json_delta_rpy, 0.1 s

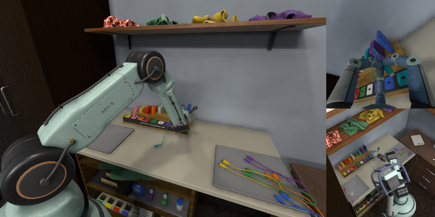R 708 -160 140, 96 17 -22, -17 -28 -94, 3, tips 0 -2 132, 13 6 132, -11 5 131. Base. Camera -144 -360 551, 85 35 -40, 38 -93 0

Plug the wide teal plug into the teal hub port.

{"arm": {"position": {"x": 1.6, "y": -0.2, "z": -0.3}, "rotation": {"roll": -0.1, "pitch": -0.2, "yaw": -0.2}, "grip": 0.00}}
